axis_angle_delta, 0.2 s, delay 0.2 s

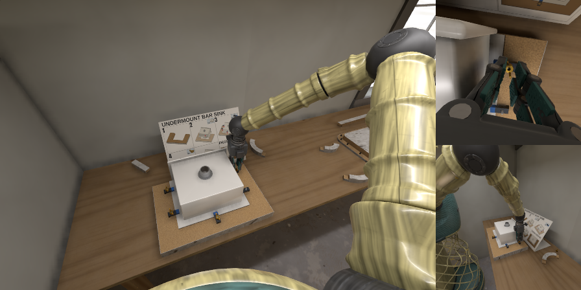R 689 -312 935, 0 0 -100, -13 -99 0, 17. Base. Head -19 41. Camera 130 -28 1609, 71 -24 -66, -32 -95 0

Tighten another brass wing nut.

position: 0.1 -0.1 -1.3; rotation: 0.00 0.00 1.00 27.1
